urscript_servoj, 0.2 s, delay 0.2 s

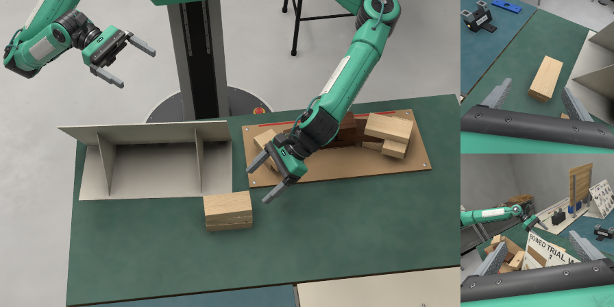R joints 18 42 -6 140 -117 52 5, 507 -164 370, 66 73 -15, 74 -67 -4, 110. L joints 75 35 -84 73 -65 48 -53, 747 101 161, 20 -72 -67, -96 -26 -1, 89. Torso joints 669. Base. Camera 1701 -15 1516, -62 3 -79, 12 99 -5
servoj([0.3067, 0.7337, -0.1022, 2.4414, -2.0333, 0.9111, 0.0831]) # right
rq_move(0) # right
servoj([1.3136, 0.6040, -1.4669, 1.2688, -1.1288, 0.8409, -0.9227]) # left
rq_move(48) # left
set_torso([0.669])
set_base([0.000, 0.000, 0.0000])

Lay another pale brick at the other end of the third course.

servoj([0.3065, 0.7335, -0.1022, 2.4422, -2.0335, 0.9110, 0.0834]) # right
servoj([1.2568, 0.4671, -1.4193, 1.0900, -1.0532, 1.0153, -1.2170]) # left
set_base([0.000, 0.000, 0.0002])
